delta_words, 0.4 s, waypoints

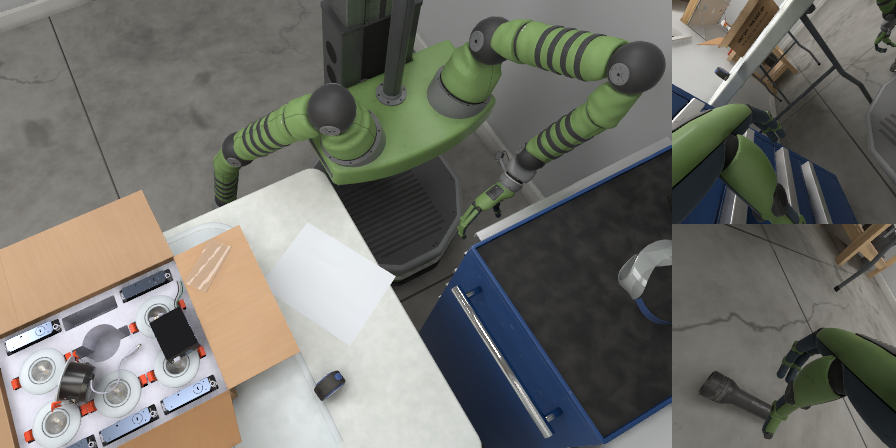R -465 1926 832, -10 96 25, -48 17 -86, 56, tips 15 5 146, 23 76 144, 7 76 143. L 419 1408 646, 1 96 -27, 85 13 50, 118, tips 15 27 141, 23 -110 144, 6 -110 144. Camera 2061, 0 91 42, 100 0 0

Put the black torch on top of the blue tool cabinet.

R down 98 close 1t500500499i500500500m500500500 L right 1 down 98
